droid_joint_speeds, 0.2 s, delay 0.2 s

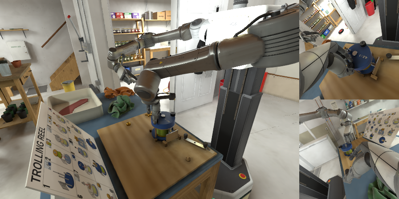R joints 54 66 -61 78 147 -81 -30, 538 -293 211, -71 41 -57, 50 87 0, 21, tips 15 24 122, 17 77 124, 7 47 80, -11 43 71. L joints 77 41 -85 89 123 -58 -74, 593 60 132, -1 0 -100, 51 86 0, 20, tips 16 -33 135, 26 -69 135, 7 -69 135, -11 -43 71. Torso joints 804. Base. Camera 852 558 498, -39 -82 -43, -89 44 -4

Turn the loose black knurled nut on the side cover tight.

[0.00, 0.00, 0.00, 0.01, 0.00, 0.01, 0.00, 0.79, 0.000, 0.000, 0.000, 0.000, 0.000, 0.000, 0.000, 0.000, 0.000, 0.000, 0.000, 0.000, 0.07, -0.52, 0.09, -0.68, 0.00, -1.23, -1.48, 0.96, 0.001, -0.005, 0.001, 0.000, 0.000, 0.000, 0.000, 0.000, 0.000, 0.000, 0.000, -0.012, 0.002, 0.000, 0.000, 0.00]
